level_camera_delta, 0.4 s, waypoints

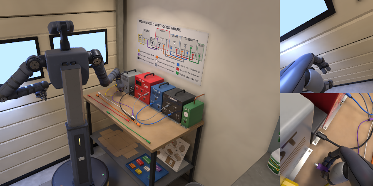R -179 1065 2238, -18 90 39, 57 42 -70, 10, tips 15 34 124, 23 59 125, 6 60 125, -10 42 56, -22 41 51. L -821 952 1783, 3 98 19, 82 9 -57, 23, tips 15 -27 125, 24 -66 126, 7 -66 125, -10 -40 66, -22 -40 59. Base. Camera 1938, 1 44 90, 100 -3 0

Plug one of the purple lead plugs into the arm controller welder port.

R505498503500500500490t502519493i499490497m500491496r500500500l500500500 L499500498500500500501t500500500i500500500r500500500l500500500 B500500500
